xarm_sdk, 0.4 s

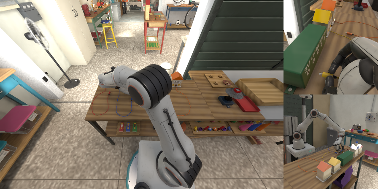R 589 279 900, 47 0 -88, -1 -100 0, 0, tips 25 51 155, 26 79 157, 9 64 89, -15 61 79, -31 59 72. Camera 18 163 1516, 64 4 -77, 6 -100 0
arm.set_servo_cartesian([588.6, 278.5, 900.2, -179.7, -28.0, -0.6])
arm.set_gripper_position(0)
arm.move_thumb(25.1, 51.2, 154.7)
arm.move_index(26.2, 78.6, 157.0)
arm.move_middle(9.3, 64.0, 89.1)
arm.move_ring(-14.6, 60.9, 79.4)
arm.move_little(-31.2, 59.2, 72.0)

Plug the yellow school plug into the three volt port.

arm.set_servo_cartesian([593.6, 280.5, 900.9, -179.9, -26.4, -1.4])
arm.move_thumb(26.0, 55.3, 152.6)
arm.move_index(26.8, 75.1, 154.8)
arm.move_middle(9.3, 63.0, 91.1)
arm.move_ring(-14.2, 60.7, 80.5)
arm.move_little(-30.1, 59.1, 73.1)
